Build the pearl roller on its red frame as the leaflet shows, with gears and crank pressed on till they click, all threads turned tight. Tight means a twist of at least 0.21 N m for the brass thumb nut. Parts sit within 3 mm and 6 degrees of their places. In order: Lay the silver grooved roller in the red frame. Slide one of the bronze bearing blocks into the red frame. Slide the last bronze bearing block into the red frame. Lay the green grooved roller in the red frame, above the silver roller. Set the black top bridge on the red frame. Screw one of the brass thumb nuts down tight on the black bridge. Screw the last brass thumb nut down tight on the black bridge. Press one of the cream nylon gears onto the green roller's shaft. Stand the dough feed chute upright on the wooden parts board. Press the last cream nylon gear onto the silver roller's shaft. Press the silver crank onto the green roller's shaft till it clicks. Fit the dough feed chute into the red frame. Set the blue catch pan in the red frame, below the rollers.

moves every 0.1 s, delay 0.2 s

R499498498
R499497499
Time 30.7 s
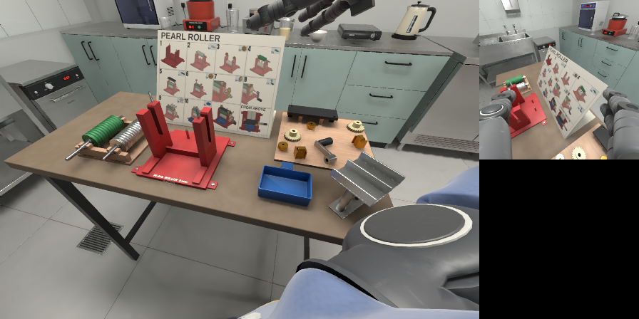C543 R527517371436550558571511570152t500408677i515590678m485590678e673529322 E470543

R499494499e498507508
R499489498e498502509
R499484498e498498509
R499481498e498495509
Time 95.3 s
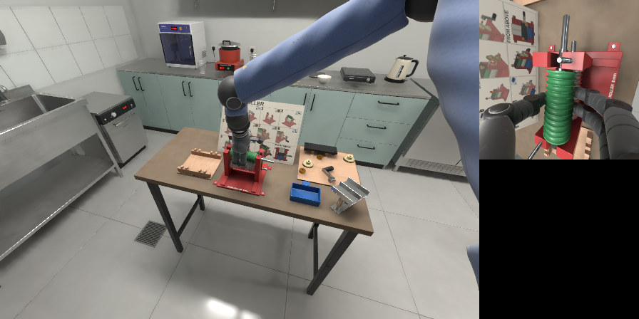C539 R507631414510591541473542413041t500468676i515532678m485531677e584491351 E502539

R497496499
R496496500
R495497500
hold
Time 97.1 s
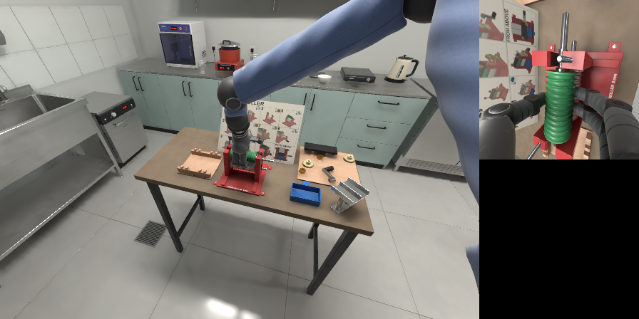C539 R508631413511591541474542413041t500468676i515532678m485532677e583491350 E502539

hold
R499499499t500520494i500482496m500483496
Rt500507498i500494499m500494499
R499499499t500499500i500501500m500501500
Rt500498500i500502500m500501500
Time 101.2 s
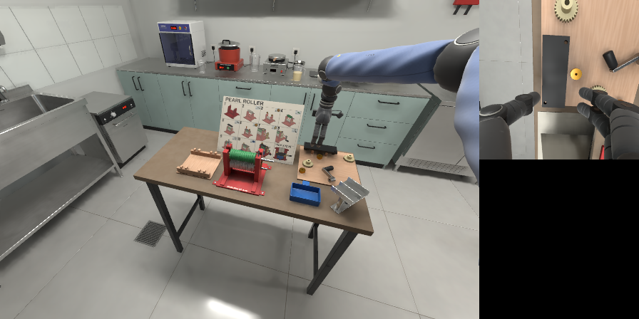C539 R601639458499600499471499404069t500454676i515545678m485545678e618523351 E502539

hold
hold
hold
R501504502
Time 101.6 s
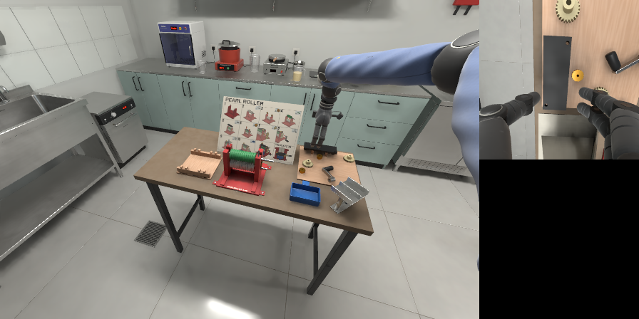C539 R602639458500600500470500404069t500454676i515545678m485545678e618523351 E502539

R503510504
R502513503500499500500
R501512502
R500513501
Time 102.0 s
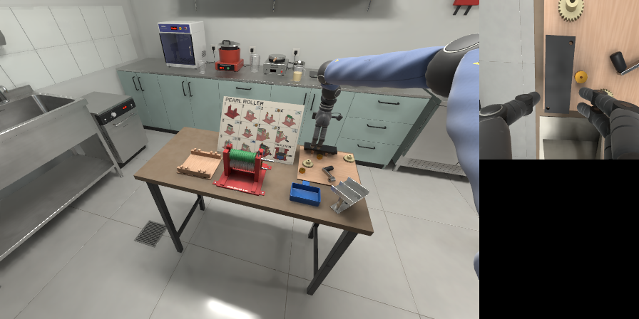C539 R603644460500600500471500404069t500454676i515545678m485545678e617527353 E502539

R499513499e498524506
R499510498
R500506498
R499501499
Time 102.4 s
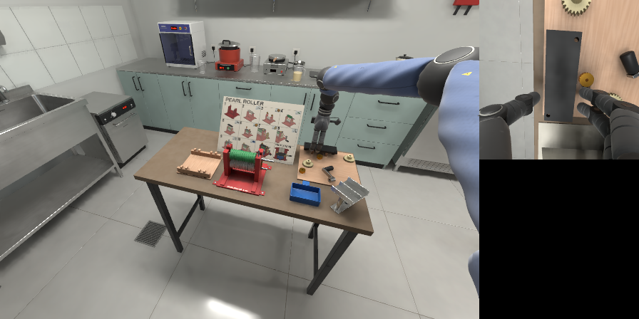C539 R603650460500600500471500404069t500454676i515545678m485545678e618533354 E502539

hold
hold
hold
R499499498t500508500i500492500m500492500
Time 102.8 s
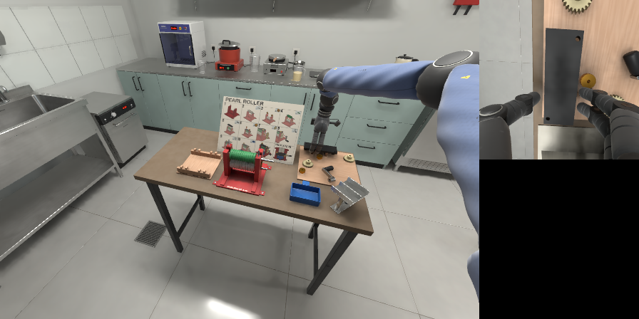C539 R603650460500600500471500404069t500454676i515545678m485545678e618533354 E502539

Rt500503500i500498500m500498500
Rt500512498i500491499m500491499
Rt500504500i500495500m500495500
Rt500504501
Rt500506500i500495500m500495500
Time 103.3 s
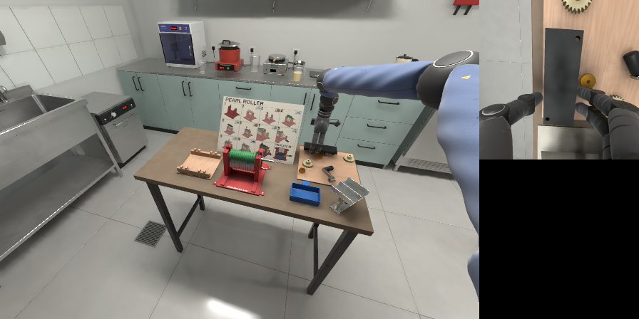C539 R603651460500600500471500404056t500461675i515540677m485540677e618533354 E502539

Rt500518496i500487498m500487498
Rt500528491i500479495m500479495
R499495499i500480495m500480495
R499489499t500526492i500479495m500479495
R499479498t500524493i500481495m500481495
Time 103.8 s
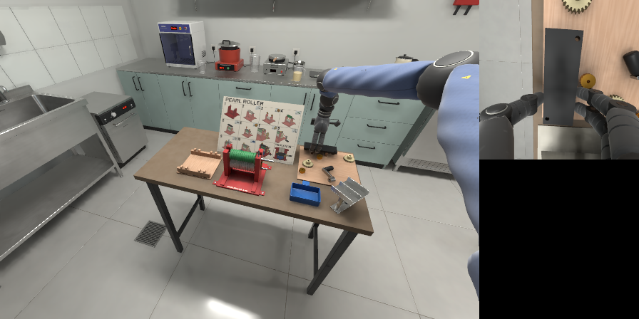C539 R603651460500600500471500404052t500463676i515538678m485538678e618533354 E502539

R499468498t500522494i500482496m500482496
R499459498t500521494
R499456498i500483496m500483496
R499457499
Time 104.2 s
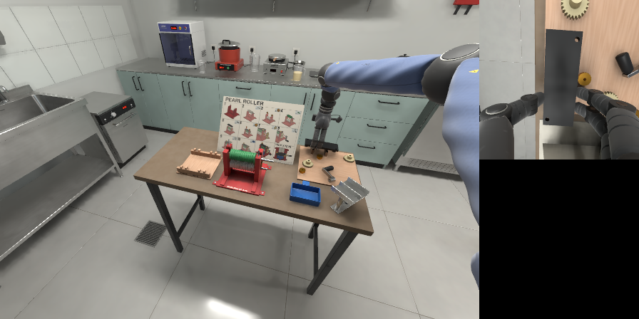C539 R603641460500600500471500404052t500463676i515538678m485538678e618526352 E502539

R498458499t500520495m500484497
R498458499
R499458498i500484497
R498457498e482483502
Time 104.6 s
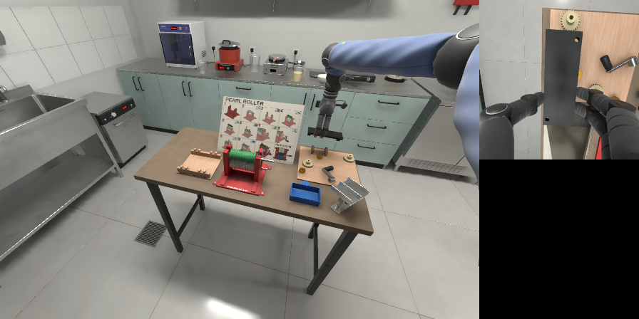C539 R603623460500600501471500404052t500463676i515538678m485538678e616517350 E502539

R497457497e480480502
R489457492e481474498
R475457485e486471494
R461459478t500519495i500485496m500485497e489467490
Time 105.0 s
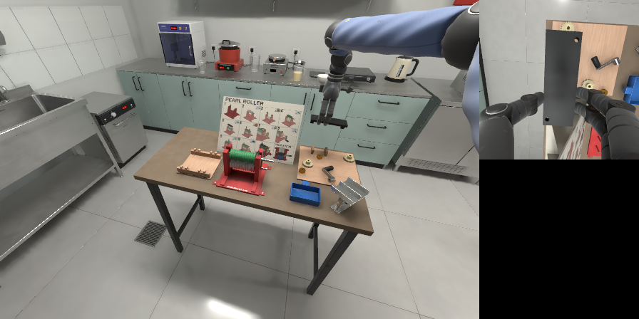C539 R602605460499600501471500404052t500463676i515538678m485538678e612505348 E502539

R451466472e492468488
R445477468t500518495e495478490
R443488468e497488494
R443494469e492486495
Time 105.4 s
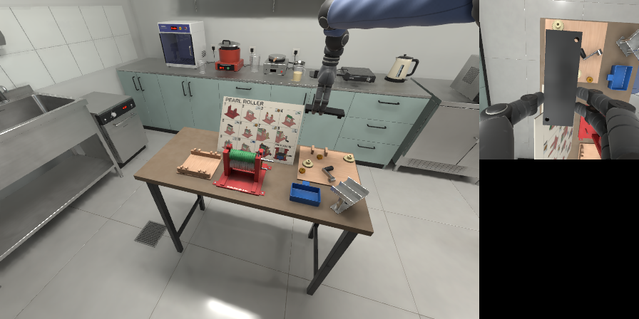C539 R585590450500600501471501404052t500463676i515538678m485538678e612490341 E502539

R444496469e488484496
R443496468e489490499
R443496468e490495502
R443496469e488497504
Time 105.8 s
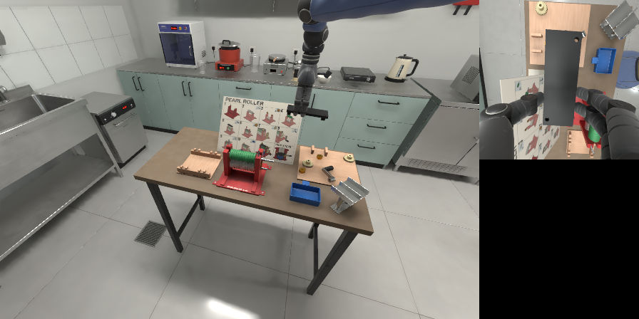C539 R560587436501600501471501404052t500463676i515538678m485538678e609483337 E502539

R442497468e485498505
R442498468e483499506
R443498469e477493504
R443504469e472490503
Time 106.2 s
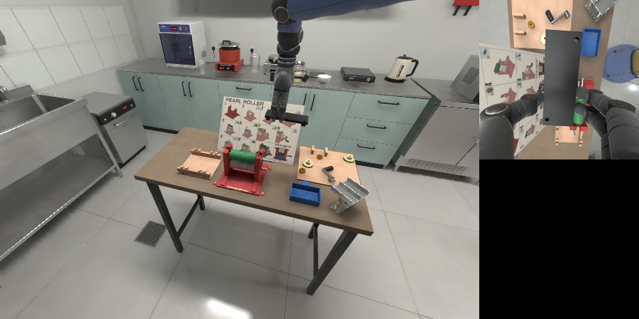C539 R536586423501600501471501404052t500463676i515538678m485538678e604480338 E502539

R444515468e474500509
R449527472e479513516
R460535479e483520519
R474533486e489520516
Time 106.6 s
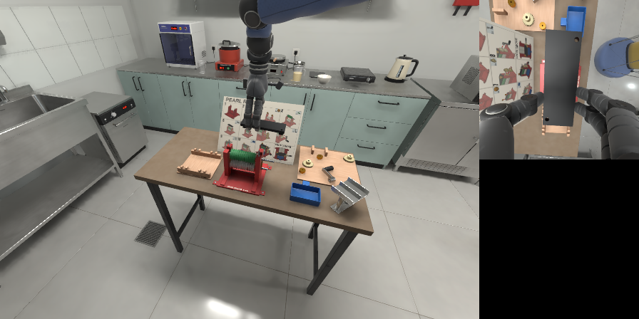C539 R512591410501600501471501404052t500463676i515538678m485538678e593479341 E502539

R487523492
R496511497
R498503498
hold
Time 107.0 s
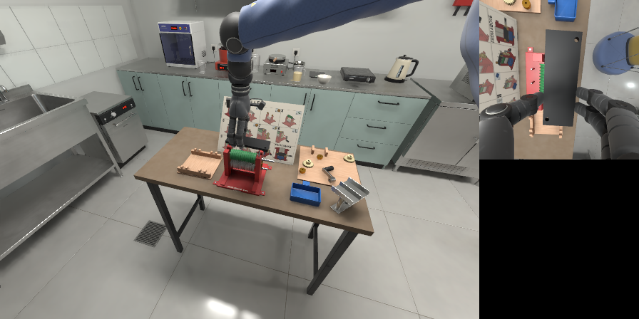C539 R503604404500600500471500404052t500463676i515538678m485538678e590484345 E502539

hold
hold
hold
hold
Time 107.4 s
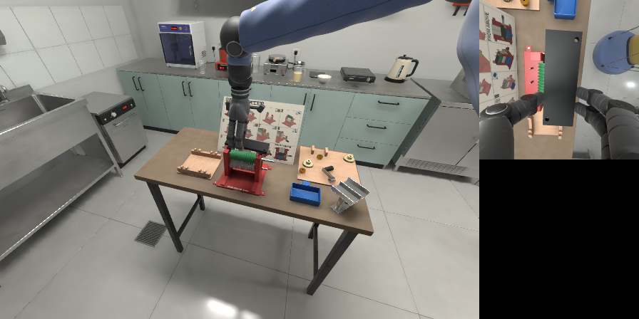C539 R502605404500600500471500404052t500463676i515538678m485538678e590485345 E502539

R497501507
R495505515499499499500
R494506517
R495505516500500499500
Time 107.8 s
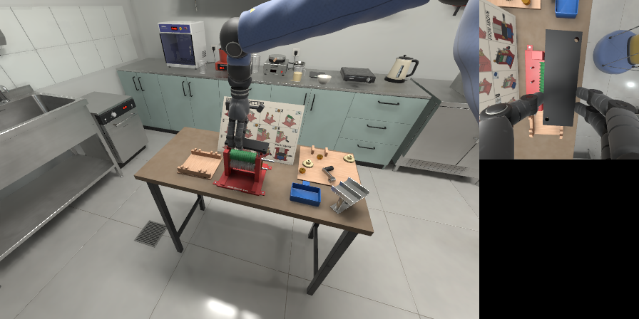C539 R501606408500600499472500404052t500463676i515538678m485538678e587486347 E502539

R496505513
R497505510
R497505508
R497506505t500519494
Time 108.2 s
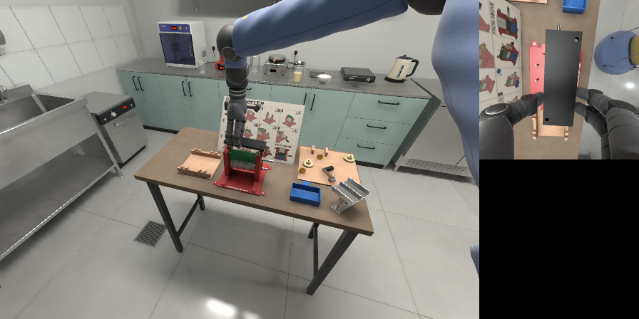C539 R500610414501600499472499404052t500463676i515538678m485538678e583489349 E502539

R497510502501500499500
R498513500e495508505
R499513499e497509505
R500516498t500521495i500482496m500482497e499512506
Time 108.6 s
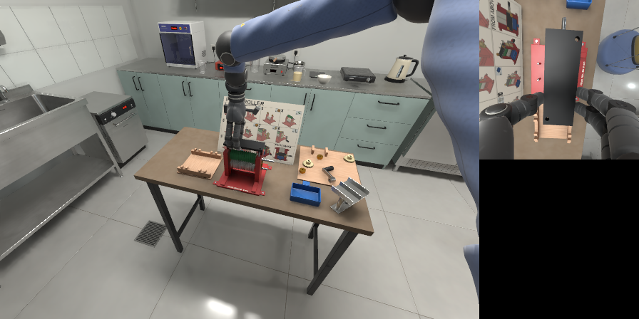C539 R499614416501600500472500404052t500464675i515538678m485538678e581491351 E502539

R500518499t500524494i500480496m500481496e499513507
R500513500t500526493m500481496e500510505
R501504499t500525493e500505502
R501499498t500523494i500481496m500481496e500503501
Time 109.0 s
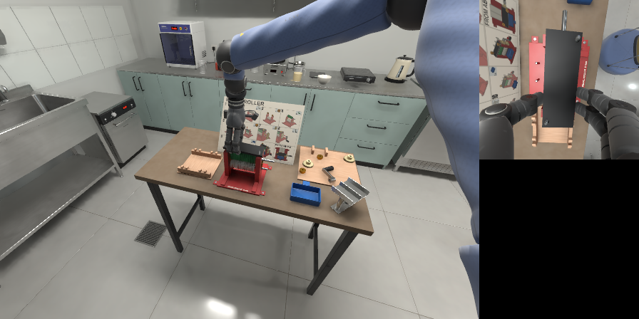C539 R499620416501600499472500404052t500464676i515538678m485538678e581495353 E502539

Rt500521494m500482496e499502501
Rt500521494i500483496m500483496
R500499499500500500500t500516496i500487498m500488498
Rt500505499i500496499m500496499
Rt500499500i500501500m500501500
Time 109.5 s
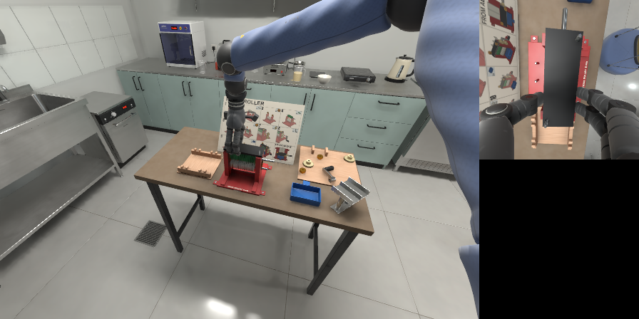C539 R499620416501600499472500404052t500463676i515538678m485538678e581495353 E502539

R500500499t500498500i500502500m500502500
Rt500497500i500503500m500503500
R500495499t500496500i500504500m500504500
R499490499t500494500i500504500m500504500
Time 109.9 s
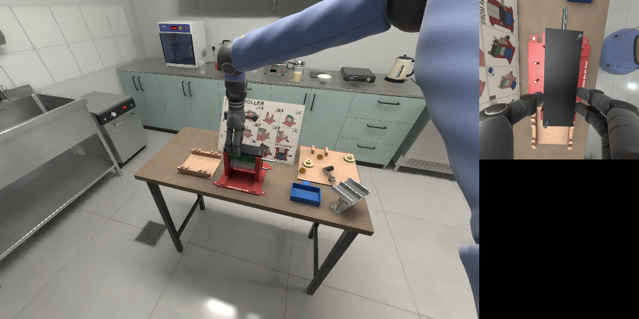C539 R500620416501600499472500404057t500461676i515540678m485540678e581495353 E502539

R499482498t500496500i500502500m500502500
R500474498
R507472499500496500500
R515475499500492500500e507483490
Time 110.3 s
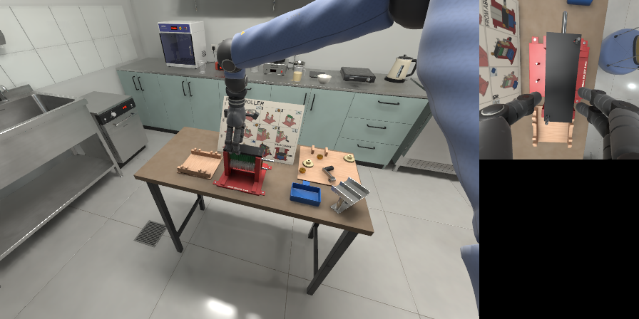C539 R500615416501600500472500404065t500456676i515543678m485543678e582491351 E502539

R527480500500487500500
R537487499500482499500
R543498500500479500500
R546506501500478500500
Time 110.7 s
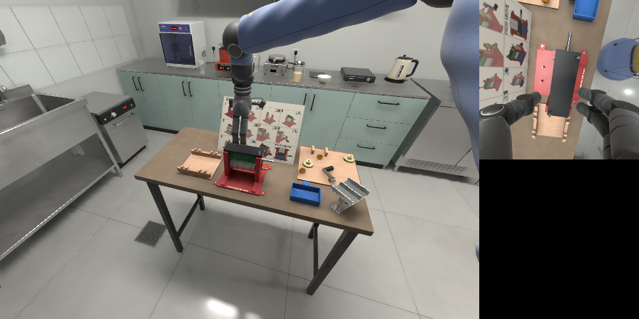C539 R509606416501600500487500401065t500456676i515543678m485543678e590484345 E502539

R547514500500477500500e532508495
R545518500500477500500e535517498
R546521500500477499500e538524499
R546521501500478499500e537524498
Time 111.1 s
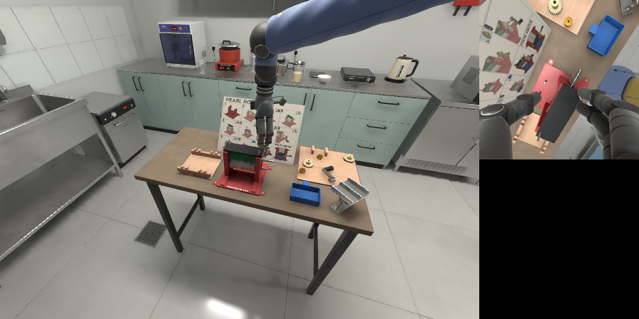C539 R530610417500600500522500402065t500456676i515543678m485543678e605486342 E502539

R546521500500478500500e537525497
R546521500500477500500e536525495
R546523500501477499500e532523494
R545527500501478499500e532529495
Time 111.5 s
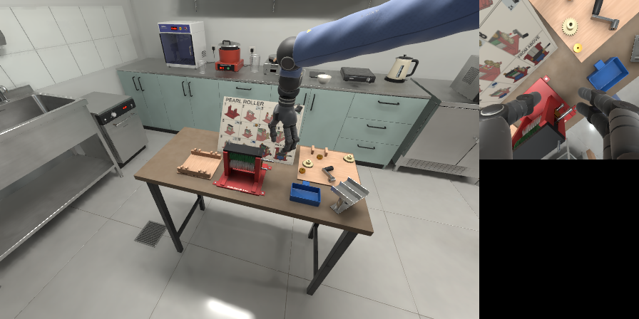C539 R550620417500600500554500416065t500456676i515543678m485543678e622496339 E502539

R542537500500479500500e530534498
R538545500500482500500e528543501
R527536500500487499500e520537502
R516524499500492499500e510521501
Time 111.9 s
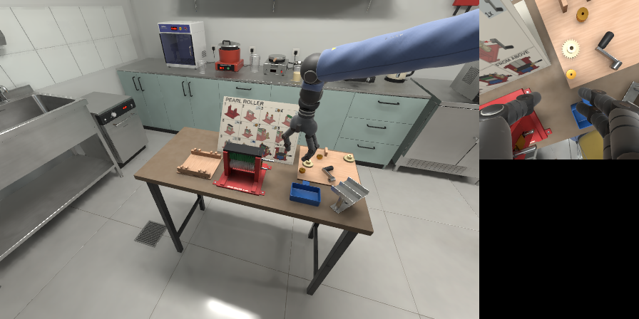C539 R570635418500600500578500438065t500456676i515543678m485543678e635510338 E502539

R505510499501496500500
R501502499
hold
hold
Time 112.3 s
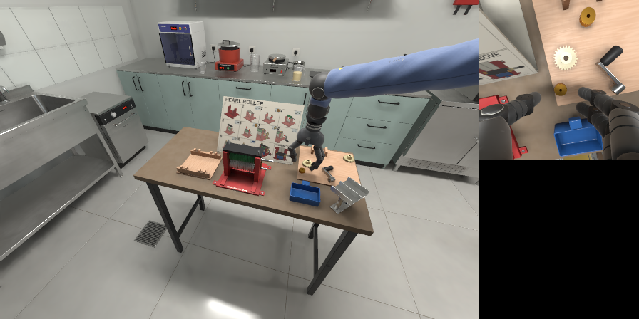C539 R576644418499600500585500447065t500456676i515543678m485543678e638515337 E502539

hold
R499504500t500508500i500492500m500492500
R500509500t500512500i500488500m500488500
R500512500t500512500i500488500m500488500
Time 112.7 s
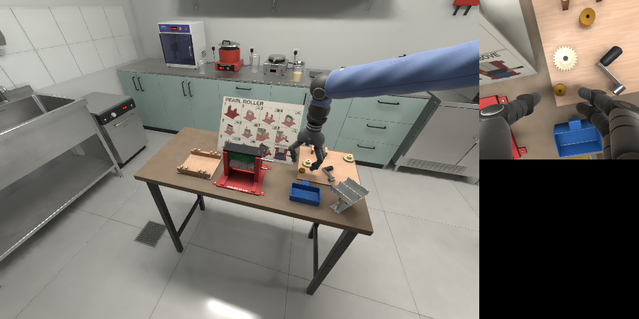C539 R577645418500600500585500447065t500456676i515543678m485543678e638516338 E502539

R499511500t500507499i500495499m500494499e501517505
R499511500t500502500i500498500m500497500e503521505
R500512500t500508498i500494499m500494499e503519504
R499510499t500516495i500487497m500488497e500514504
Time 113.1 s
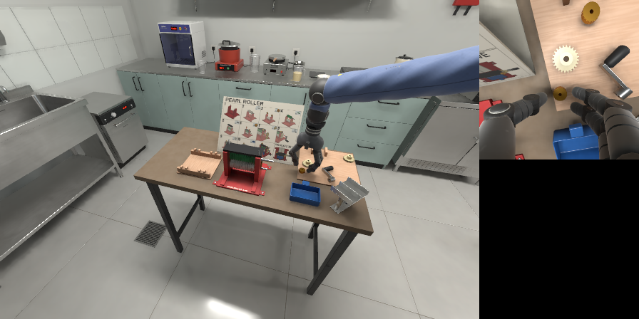C539 R577650419500600500585500447041t500468676i515532678m485531678e639522339 E502539

R498506499t500502500i500498500m500498500e499509503
R498502499t500493502i500503501m500504501e499505502
Rt500489504e499504502
Rt500495502
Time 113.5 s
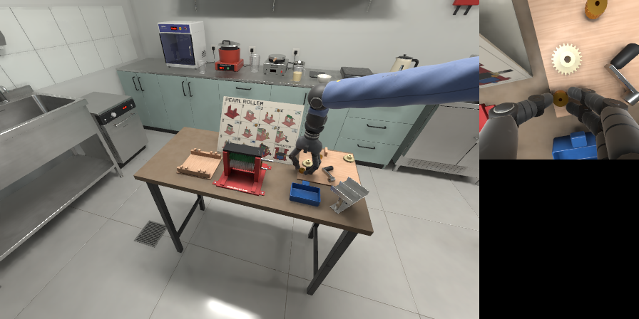C539 R577655419500600500585500447026t500476674i515525677m485525677e639525340 E502539

hold
Rt500505499i500497500m500496500
Rt500506499i500490500m500490500
Rt500506499m500490500
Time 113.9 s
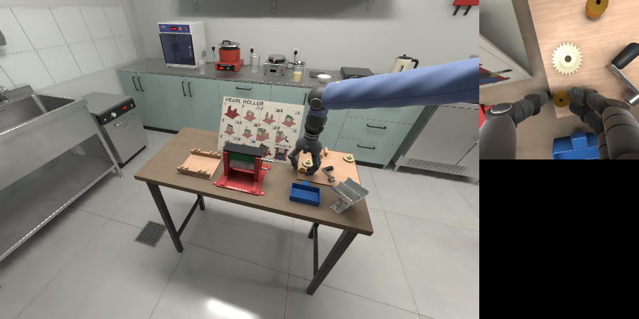C539 R577655419500600500585500447037t500469677i515529678m485529678e639525340 E502539

Rt500505500i500496500m500495500
Rt500504500i500497500m500497500
Rt500504500m500501500
Rt500503499i500496499m500496499
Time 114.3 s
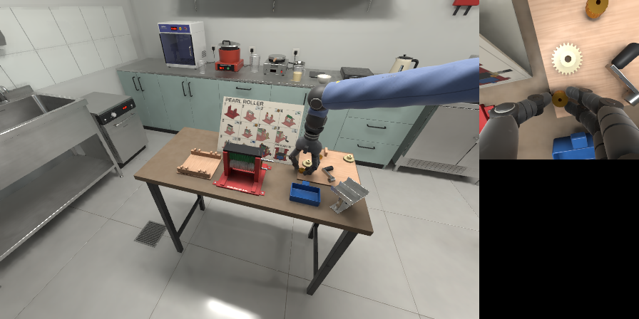C539 R577655419500600500585500447022t500476676i515521678m485521678e639525340 E502539

Rt500511496i500491497m500490497
R499496498500499499500t500518492i500485494m500484494
R494483497500496499500t500516493i500487495m500487495
R487469495500491500500t500511496i500491497m500490497
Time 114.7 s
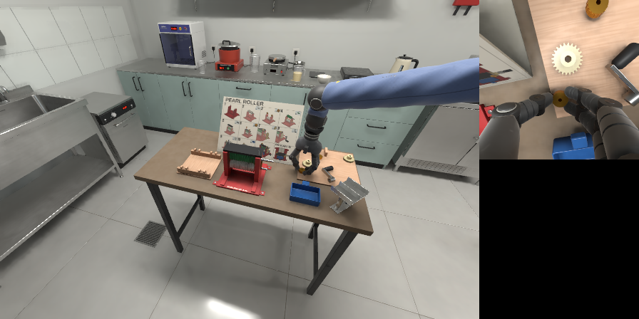C539 R577655419500600500585500447017t500479676i515518677m485519678e639525340 E502539

R477461491500483500500t500509497i500492498m500491497
R469460488500476500500t500511496i500491497m500489496
R465462487500473500500t500512496i500490497
R463466486500471500500m500488496
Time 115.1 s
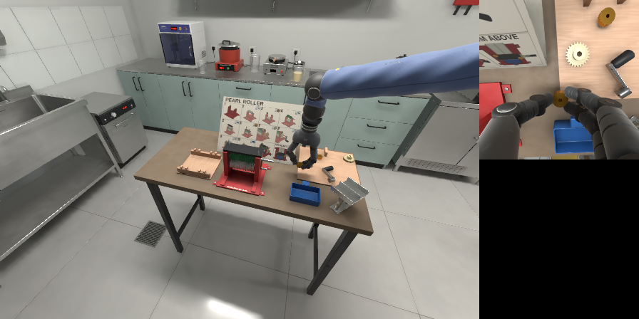C539 R568640416500600501595500469017t500479675i515518677m485519678e636515339 E502539

R463467486499471500500e478474503
R463467487499471499500i500491497m500489497
R462466486500471500500t500511496i500492497m500491497
R462467486500471500500t500510496
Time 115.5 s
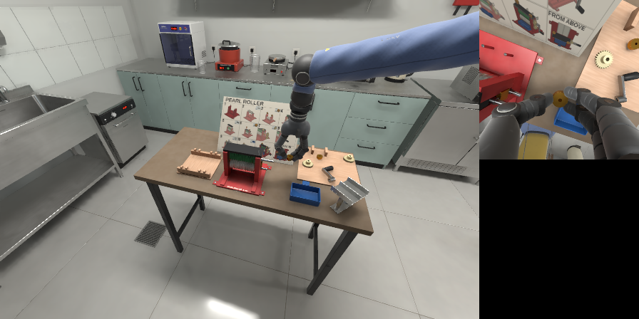C539 R552625410500600500599500514017t500479676i515518677m485519678e627502339 E502539

R463466486499471500500t500509497i500493498
R463467486499471500500i500494498m500492497
R464468487500472500500
R467472488500475500500t500508497e477478498
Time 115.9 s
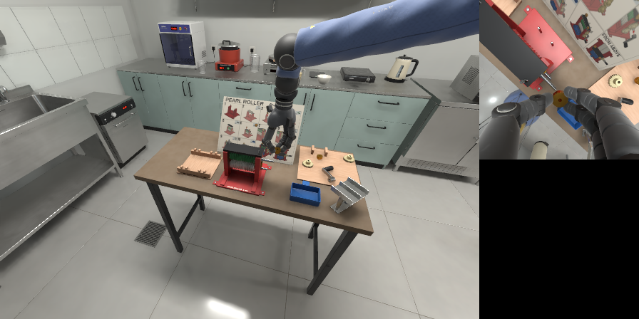C539 R536611404500600500583500556017t500478676i515518678m485519678e618491338 E502539

R475487490499482500500m500493497
R484501494500488500500i500494498
R493506497500494500500
R498502499
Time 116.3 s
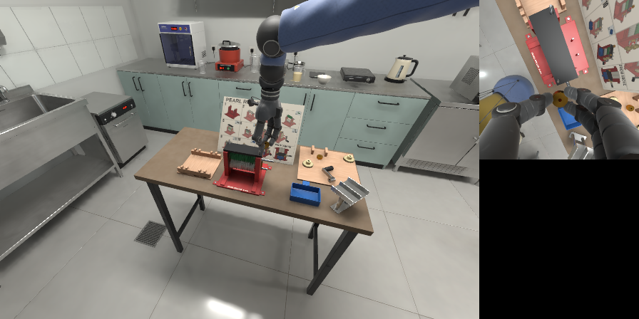C539 R526605400501600501563499578018t500478676i515518678m485519678e610485339 E502539

R499499499t500510497i500493498m500492498
hold
hold
hold
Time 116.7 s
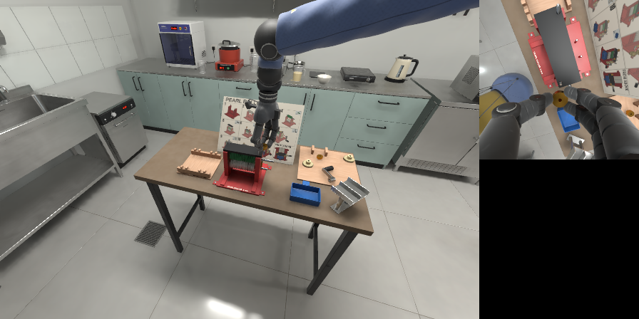C539 R525606400500600500562500578017t500479676i515518678m485519678e610485339 E502539

Rt500507497i500494497m500492497
Rt500506498i500495498m500493498
R498499500t500505498i500496498m500494498
R494502503t500507498i500495499
R490505506
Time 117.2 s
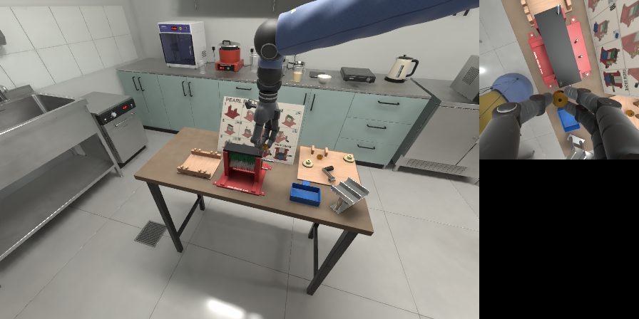C539 R525606400500600500562500578018t500478676i515518678m485519678e610485339 E502539

R490506507t500508497i500494498m500493497
R493506505
R497507502t500507498i500495498m500494498
R499509499
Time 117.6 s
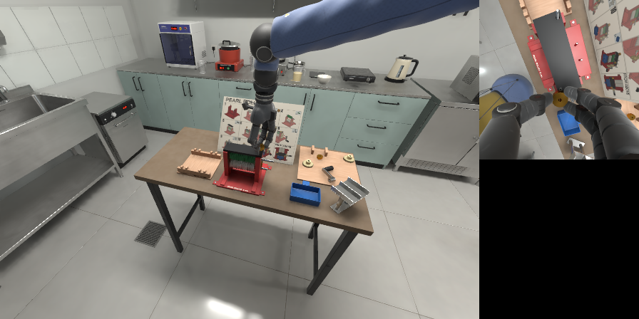C539 R522609403500600500562500578018t500478676i515518678m485519678e606487342 E502539

R499509498
R499508499
R499506499
R499504499
